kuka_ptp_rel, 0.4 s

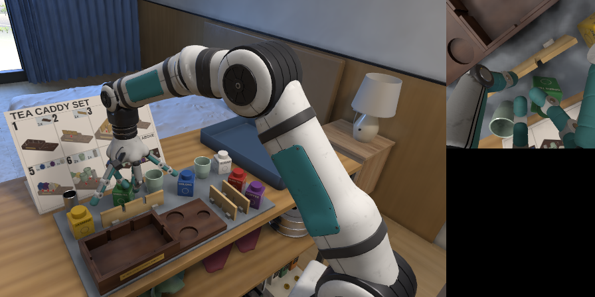R joints 4 36 81 1 69 11, 654 -36 120, -10 2 -99, 96 -26 -10, 22, tips 0 -19 146, 113 -37 129, 11 15 146, -11 15 146, -113 -37 129. Torso joints 605. Camera 89 378 651, 48 -72 -51, -80 -59 8

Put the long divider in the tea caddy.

PTP_REL {A1 0.10, A2 3.11, A3 0.48, A4 0.30, A5 -3.08, A6 0.20}
